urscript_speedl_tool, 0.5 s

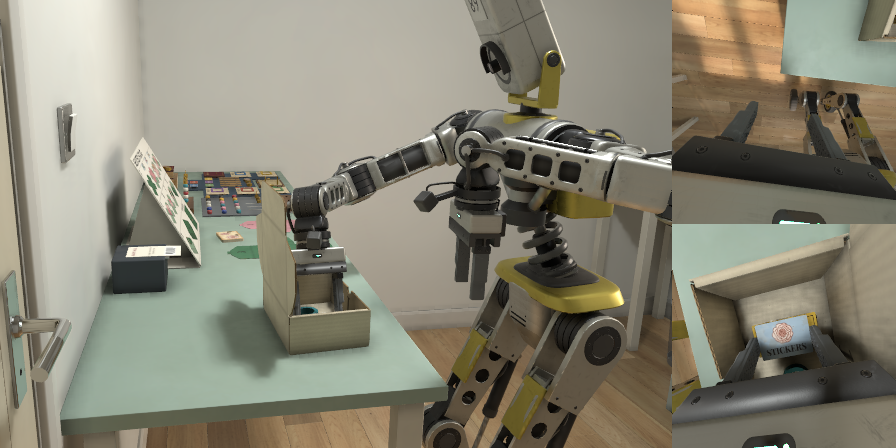R -21 460 1131, 10 94 -33, -95 0 -30, 69. L 214 330 952, 0 100 0, -10 0 100, 70. Base. Camera 497, 1 25 97, 100 -3 0

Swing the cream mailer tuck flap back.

speedl(in_tool([0.010, 0.000, -0.028, 0.00, 0.00, 0.00]), a=5) # right
rq_move(72) # right
speedl(in_tool([0.000, 0.000, 0.000, 0.00, 0.00, 0.00]), a=5) # left
rq_move(93) # left
set_base([0.000, 0.000, 0.000])
